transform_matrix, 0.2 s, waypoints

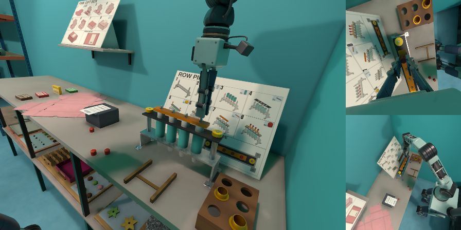R 494 -308 1016, 0 0 -100, -100 1 0, 18. Base. Camera 89 -453 1165, 79 48 -39, 54 -83 8
matrix: -0.011 -1.000 0.002 0.494 -1.000 0.011 0.000 -0.308 -0.001 -0.002 -1.000 1.016; gripper: 0.018
base: 0.000 0.000 0.000

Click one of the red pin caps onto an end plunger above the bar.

matrix: -0.010 -1.000 0.003 0.494 -1.000 0.010 0.000 -0.308 0.000 -0.003 -1.000 1.010; gripper: 0.000
